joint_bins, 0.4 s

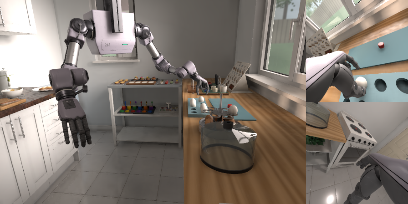R joints 22 23 85 23 -71 -2, 592 -424 986, 0 0 -100, 100 0 0, 96, tips 15 -12 123, 26 105 124, 5 106 125, -16 106 122, -40 102 103. L joints -20 41 112 1 -83 90, 350 531 944, 3 -2 -100, -31 -95 1, 33, tips 15 -13 125, 23 -80 126, 5 -43 74, -11 -40 66, -27 -38 59. Torso joints 575. Base. Camera 1246 -578 1276, -78 57 -27, 60 80 -4

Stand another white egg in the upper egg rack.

128 128 128 128 128 128 255 128 128 128 128 128 128 128 128 128 128 128 128 128 128 128 122 131 126 127 129 133 89 128 128 128 128 128 128 128 128 128 128 128 128 128 128 128 128 128 128 128
